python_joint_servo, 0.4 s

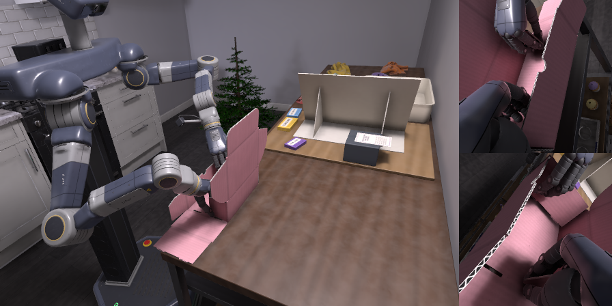R joints 74 42 -72 104 67 -80 -53, 454 -238 19, 19 -7 -98, 43 90 2, 0, tips 16 38 124, 21 50 125, 4 51 123, -13 50 121, -27 51 109. L joints 24 85 -100 100 69 -48 15, 440 -40 47, 9 7 -99, -39 92 3, 55, tips 15 -12 125, 21 -81 125, 4 -81 125, -12 -83 121, -27 -85 109. Torso joints 561. Base. Camera 639 -878 587, -16 86 -49, 99 14 -8
right.servo_j([1.289, 0.735, -1.257, 1.809, 1.168, -1.391, -0.933])
right.gripper.move(0.000)
right.move_thumb(0.016, 0.038, 0.124)
right.move_index(0.021, 0.050, 0.125)
right.move_middle(0.004, 0.051, 0.123)
right.move_ring(-0.013, 0.050, 0.121)
right.move_little(-0.027, 0.051, 0.109)
left.servo_j([0.412, 1.491, -1.742, 1.747, 1.207, -0.840, 0.253])
left.gripper.move(0.055)
left.move_thumb(0.015, -0.012, 0.125)
left.move_index(0.021, -0.081, 0.125)
left.move_middle(0.004, -0.081, 0.125)
left.move_ring(-0.012, -0.083, 0.121)
left.move_little(-0.027, -0.085, 0.109)
torso.move(0.561)
base.move(0.000, 0.000, 0.000)

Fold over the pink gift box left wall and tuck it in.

right.servo_j([1.292, 0.718, -1.281, 1.781, 1.149, -1.385, -0.960])
right.move_thumb(0.017, 0.058, 0.116)
right.move_index(0.020, 0.040, 0.120)
right.move_middle(0.004, 0.050, 0.123)
right.move_ring(-0.012, 0.049, 0.121)
left.servo_j([0.439, 1.484, -1.738, 1.717, 1.335, -0.812, 0.031])
left.move_index(0.021, -0.083, 0.125)
left.move_middle(0.004, -0.083, 0.125)
left.move_ring(-0.012, -0.084, 0.122)
left.move_little(-0.027, -0.084, 0.109)
